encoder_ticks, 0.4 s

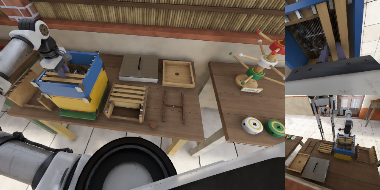R joints -68 96 85 87 84 95 92, 758 228 260, 0 0 -100, -93 38 0, 24. Torso joints 668. Base. Head -15 55. Camera 240 -19 709, 56 -15 -81, -26 -97 0
1278,3139,3016,3040,3008,3130,3098,24,668,0,0,2048,1879,2668

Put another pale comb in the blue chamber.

1280,3155,3001,3031,2993,3146,3101,24,668,0,0,2048,1880,2667
